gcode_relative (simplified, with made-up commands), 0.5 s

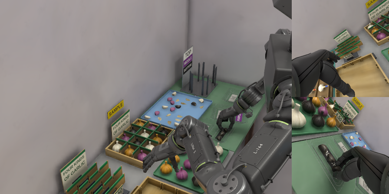R 237 -331 17, 0 -1 -100, 100 0 0, 15, tips 12 24 105, 20 52 106, 6 53 106, -8 35 51, -18 33 46. L 437 181 198, 0 0 -100, -100 0 0, 81, tips 13 10 103, 18 -89 104, 3 -90 105, -11 -90 102, -24 -88 86. Base. Camera 264 1099 1033, 20 -83 -52, -98 -22 -3

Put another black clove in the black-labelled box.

T1 G91 G1 X0.4 Y0.3 Z-0.3 A0.0 B0.0 C0.0 S26.5
T1 M100 (thumb) -0.2 -6.1 -0.8
T1 M100 (index) 0.1 5.8 0.1
T1 M100 (middle) 0.0 4.7 0.1
T1 M100 (ring) 0.0 -0.1 2.2
T1 M100 (little) -0.2 -1.0 2.1
T2 G91 G1 X0.4 Y0.1 Z-0.2
